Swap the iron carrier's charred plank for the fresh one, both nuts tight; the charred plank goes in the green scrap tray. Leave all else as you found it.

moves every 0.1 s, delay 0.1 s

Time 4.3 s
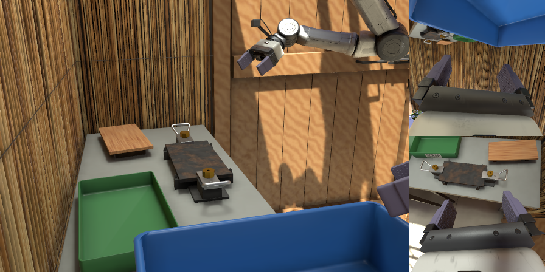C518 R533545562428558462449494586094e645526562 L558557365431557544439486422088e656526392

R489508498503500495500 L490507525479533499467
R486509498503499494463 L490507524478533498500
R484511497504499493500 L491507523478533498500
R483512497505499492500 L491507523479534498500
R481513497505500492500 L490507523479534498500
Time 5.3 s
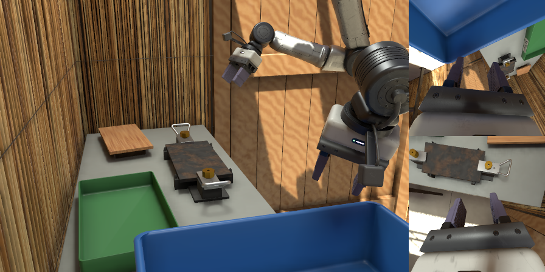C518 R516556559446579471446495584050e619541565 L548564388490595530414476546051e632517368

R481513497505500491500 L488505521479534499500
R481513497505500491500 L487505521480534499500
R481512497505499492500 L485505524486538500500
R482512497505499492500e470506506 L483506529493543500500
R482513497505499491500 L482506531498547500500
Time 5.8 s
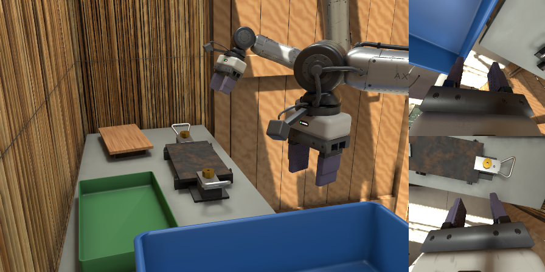C518 R507563557459588477444496583050e603545567 L541567400500600501461499592051e614520368

R481513497505499491500 L481506533500549500500
R481512496504500492500 L482506532501549500500
R482512496504500492500 L482507533501548500500
R482512497505499492500 L482507533500548500500
R481512497505499492500 L481506533500549500500
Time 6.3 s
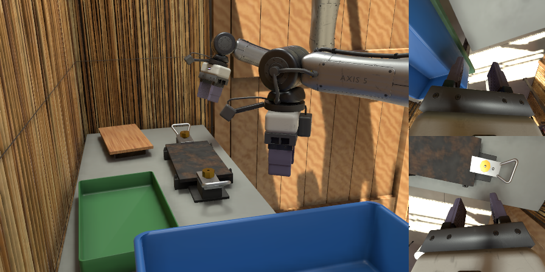C518 R497570555473595485443497582050e587547566 L531571417500600500545500589051e597522372

R481512497505500492500 L481506533500549500500
R482513497505500491500 L482506532501549500500
R482512497505499491500 L482506533501549500500
R481512497505499492500e470496500 L481506532500549500500
R481512496504499492500 L481506533500549500500
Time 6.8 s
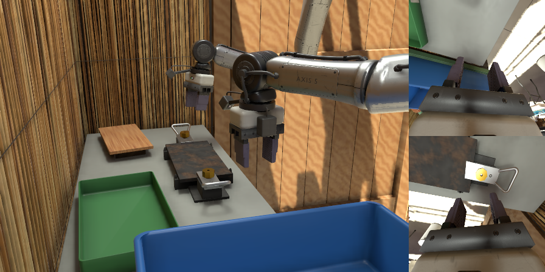C518 R487576554489599493442499581050e571546565 L521574434500600500598500522051e579521379

R483512497504500492500 L482506533500549500500
R486512498503500494500 L482506532500548500500
R490513498503500496500 L481506532500548500500
R495513500 L482506533501549500500
R498512500 L482506533501549500500
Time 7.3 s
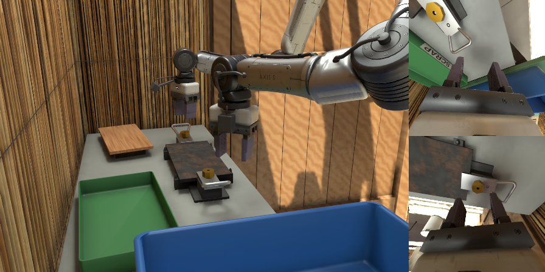C518 R480583552500600500441500581050e561544563 L511577450500600500579500439051e561518390

R500510500 L482506533500549500500
R500508499 L481506533500549500500
R500506500 L481507532500549500500
R500505500 L483510530501545500500
R500504500 L489516520501530500500
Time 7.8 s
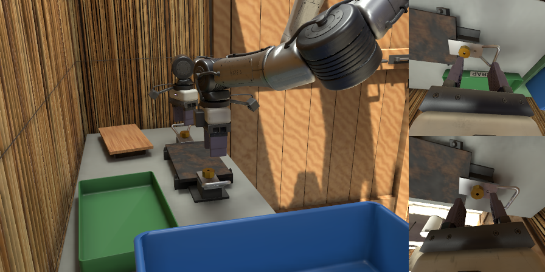C518 R480587552499600500442500581050e561544562 L501581467500600499504499400051e546513405

R501503500500500499500 L496521509500514500500
R501502499 L500518501
L501511500
R499501500
hold
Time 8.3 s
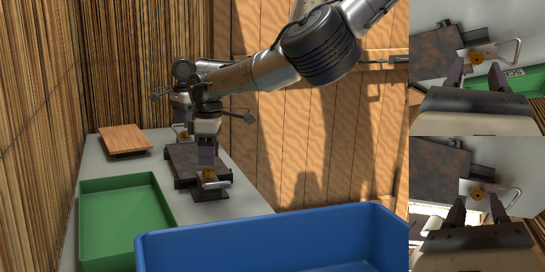C518 R480588552500600500442500581050e561544562 L500589471500600500484500401051e546515410

hold
hold
R500502500 L499502500
R500509500e501509503 L499509500e501510500
R500517500e501518503 L500518500e501519499
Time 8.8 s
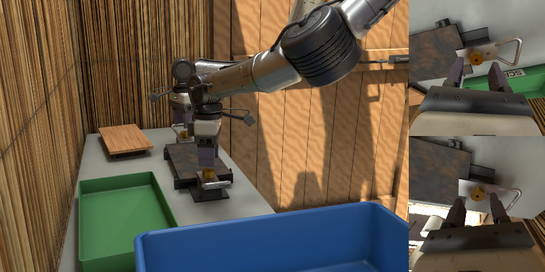C518 R480590552500600500442500581050e561545562 L499590471500600500484500401051e546516410

R501522500e501524502 L501523500e501524498
R501520500e501522500 L501520500e500521499
R500515500e501516500 L500514500e500515499
hold
hold
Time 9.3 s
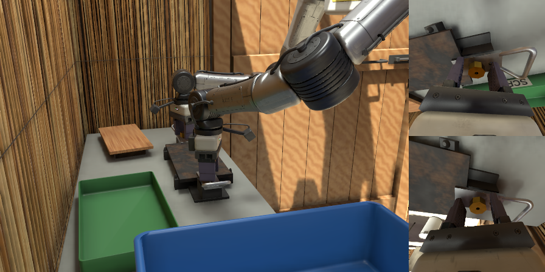C518 R480599552500600500442500581050e561554563 L500599471500600500484500401051e546525410

L499500500
hold
hold
R500502501500500500494 L500502500500500501494
R499503502500500501460 L499504500501500501460
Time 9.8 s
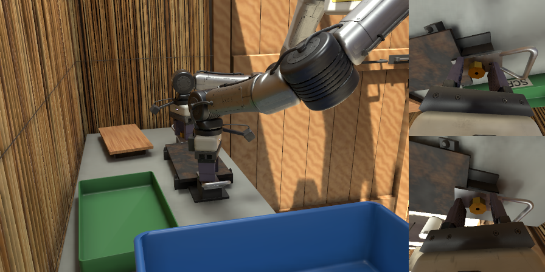C518 R480599552500600500441500581050e561554563 L499599471500600500484500401051e546525410

R500503502500500501460 L499504500501500500460
R500501501500500500460 L500502500500500500460
R500500500500500500463 L500500501500500500460
L500500500500500500464
hold
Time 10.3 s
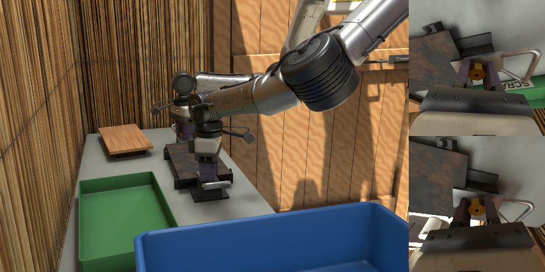C518 R480600553500600500442500581029e561554563 L499600471500600500484500401029e546525410

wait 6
R499499500
hold
hold
R499499500500476500500 L500499500500475500500
R498499500500451500500 L500499500500450500500
R499499500500438500500e492488538 L500499500500438500500
R499499500500437500500 L500499500500437500500
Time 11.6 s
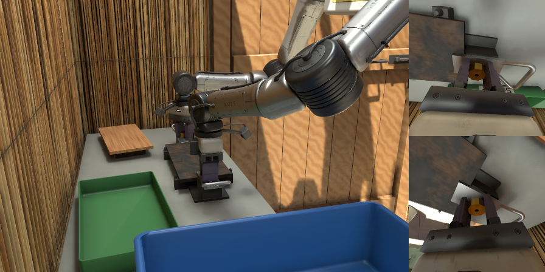C518 R480600553500600500408500539029e559551572 L499600471499600500539500408029e550529411

R499499500500436500500 L500499500500437500500
R499499500500436500500 L500499499501437500500
R499499500500437500500 L500499499501437500500
R499499500500437500500 L500499499501437500500
R499499500500436500500 L500499499501437500500
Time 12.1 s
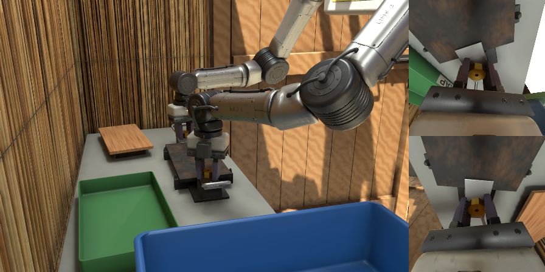C518 R480600553500600500425500434029e553544587 L499600471500600500600500495029e557537416

R500499500500436500500 L500499499501437500500
R500499500500437500500e484480523 L501499499501436500500
R500499500500437500500 L501499499501436500500
R500499501500437500500 L501499499501437500500
R500499501500437500500 L501499499501437500500
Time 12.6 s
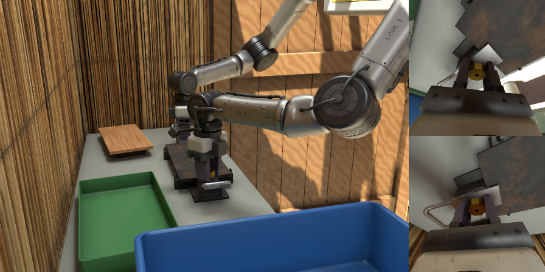C518 R480599553500600500528500404029e546534597 L499600471499600500548500588029e566545425

R500499501500437500500 L501499500501437500500
R500499501500436500500 L501499500501437500500
R500499501500437500500 L501499500501437500500e515508524
R500499501500437500500 L501499500501437500500
R499499501500436500500 L501499500501436500500
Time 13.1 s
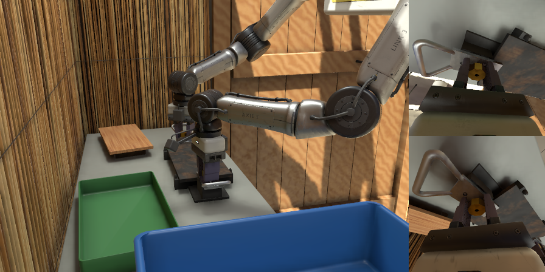C518 R480599553500600500599500483029e539526602 L499600471500600500442500581029e573549437

R499499501500437500500 L501499501501437500500
R499499501500438500500 L501499501501438500500e509502519
R499499501500439500500 L501499501501439500500e504501507
R499499501500439500500 L501499501501439500500e502500501
R499499501500441500500 L500499501501441500500e501500501
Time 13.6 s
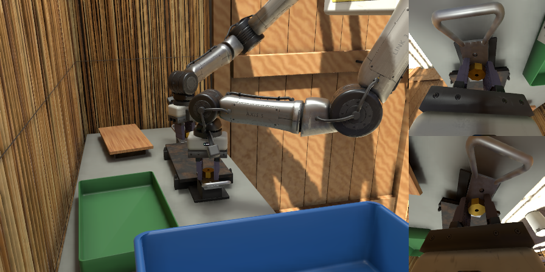C518 R480599553500600500559500580029e534520604 L499600471500600500401500485029e577550445

R499499501500454500500 L500499501500455500500e501501501
R499499501500472500510 L500499501500472500510e501501499
R499499501500487500508 L500499501500487500508
hold
R499499501500502500500 L500499501500502500500
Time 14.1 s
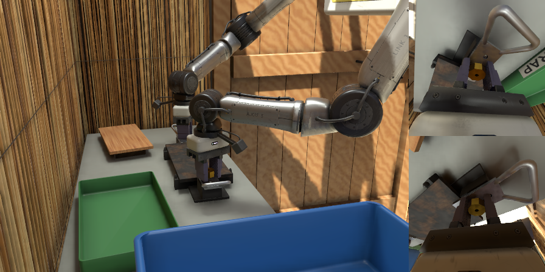C518 R480599553500600500517500599034e532518605 L499599471500600500419500442038e577550446

R499499500500506500500 L500500500500507501500
R500500499500524500500 L500500500500525501500
R501501499500546500500 L500500500500546500500e490497475
R501501500500559500500 L499500499500559500500
R499500500500562500500 L499500498500562500500
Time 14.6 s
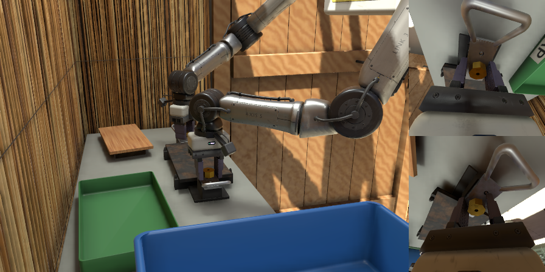C518 R480599553500600500567500574037e535520604 L499599471499600500400499495037e574549437

R500500500500563500500 L500500500500563500500
R500500500500563500500 L500500501500563500500
R500500500500563500500 L500500500500563499500e482489474
R500500499500563500500 L500500499500563499500
R500500499500563500500 L500500499500562500500
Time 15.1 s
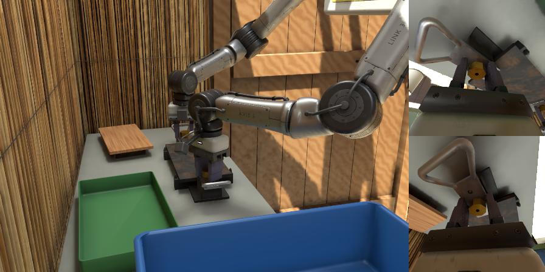C518 R480599553500600500596500472037e540527602 L499599471500600500452500588037e566545424

R500500500500563500500 L501500500500563500500
R500500501500563500500 L500500501500563500500
R500500500500563500500 L499499500500563500500
R500500500500563500500 L499500500500562500500e482483485
R500501499500563500500 L500500499500562500500
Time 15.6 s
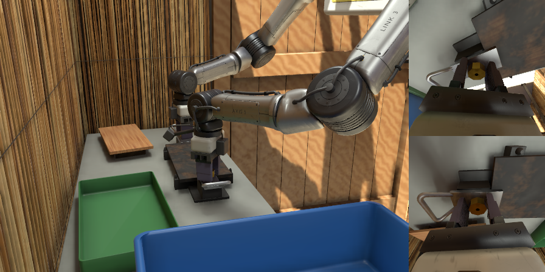C518 R480599553500600500516500401037e546535597 L499599471499600500558500581037e558538416

R500500500500563500500 L500500499500563500500
R500500500500562500500 L501500500500563500500
R500500500501562500500 L500500501500563500500
R500500500501563500500 L500499501500563500500
R500500500500563500500 L500499499500562500500
